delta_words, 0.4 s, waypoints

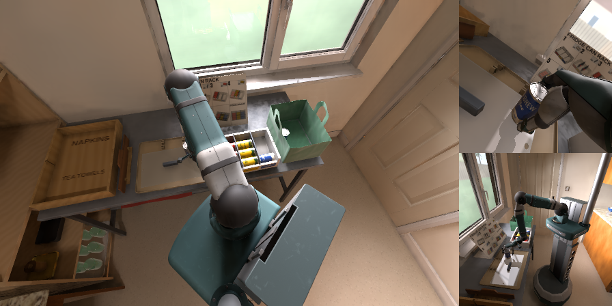R -222 880 575, -25 95 18, -24 -24 94, 76, tips 15 1 125, 21 92 126, 4 92 126. Base. Head -52 58. Camera 1742, 0 85 53, 100 0 0

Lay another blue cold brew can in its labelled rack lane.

R right 3 down 3 near 1 tipnear 2 cw 15 tipleft 22 open 1t500499500i500500500m500500500 B500500500
